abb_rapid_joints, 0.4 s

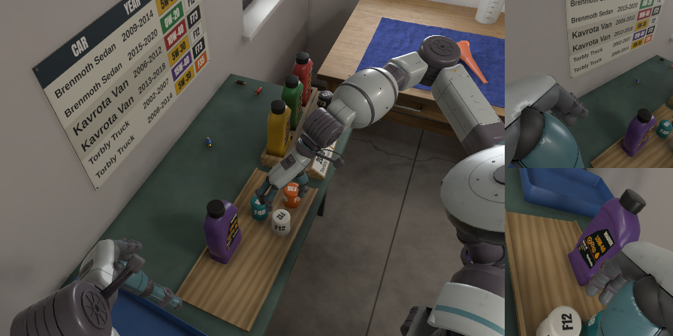R joints 142 45 -98 122 -93 53 -156, 639 -2 143, 0 -1 -100, 56 83 -1, 83, tips 21 6 153, 30 110 155, 5 110 155. L joints 133 74 -48 87 -66 100 -156, 618 477 467, -19 -48 -86, -97 24 8, 119, tips 21 14 152, 30 -130 154, 6 -130 154. Torso joints 281. Camera 250 640 1132, 41 -52 -75, -82 -58 -4
T_ROB_R: MoveAbsJ [141.5,45.5,-97.5,122.0,-93.4,53.2,-155.7], vmax, fine, tool0;
T_ROB_R: g_MoveTo 83.1;
T_ROB_R: Set_thumb [21.4,6.2,153.1];
T_ROB_R: Set_index [30.1,109.5,155.0];
T_ROB_R: Set_middle [5.5,109.9,154.6];
T_ROB_L: MoveAbsJ [132.6,73.7,-48.5,87.0,-66.1,100.4,-155.7], vmax, fine, tool0;
T_ROB_L: g_MoveTo 119.0;
T_ROB_L: Set_thumb [21.4,13.5,151.9];
T_ROB_L: Set_index [29.9,-129.6,153.6];
T_ROB_L: Set_middle [5.8,-130.1,154.5];
Set_torso [281.0];

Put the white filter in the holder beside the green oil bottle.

T_ROB_R: MoveAbsJ [138.9,43.4,-98.1,121.4,-94.8,50.8,-158.2], vmax, fine, tool0;
T_ROB_R: g_MoveTo 83.4;
T_ROB_R: Set_thumb [21.2,5.7,153.1];
T_ROB_R: Set_index [30.1,109.7,155.0];
T_ROB_R: Set_middle [5.5,110.0,154.6];
T_ROB_L: MoveAbsJ [132.6,73.7,-48.4,87.0,-66.1,100.4,-155.6], vmax, fine, tool0;
